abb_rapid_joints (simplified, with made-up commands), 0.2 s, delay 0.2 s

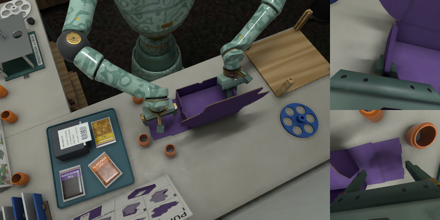R joints 94 35 -109 81 117 -80 73, 539 -215 48, -2 6 -100, -10 -99 -6, 110. L joints 96 22 -122 92 69 -60 102, 572 111 22, 48 -3 -88, -9 -100 -2, 9. Torso joints 324. Camera 851 -346 907, -36 18 -92, 42 91 1
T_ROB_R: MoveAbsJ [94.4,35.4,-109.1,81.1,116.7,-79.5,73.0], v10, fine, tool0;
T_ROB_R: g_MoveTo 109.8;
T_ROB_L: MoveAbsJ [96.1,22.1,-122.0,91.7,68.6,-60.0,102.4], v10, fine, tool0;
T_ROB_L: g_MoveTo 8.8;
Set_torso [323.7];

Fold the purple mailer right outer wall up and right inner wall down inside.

T_ROB_R: MoveAbsJ [90.5,33.4,-110.4,77.3,113.7,-74.8,70.3], v80, fine, tool0;
T_ROB_R: g_MoveTo 110.0;
T_ROB_L: MoveAbsJ [94.7,20.7,-122.9,90.5,65.4,-61.6,105.4], v30, fine, tool0;
T_ROB_L: g_MoveTo 0.0;
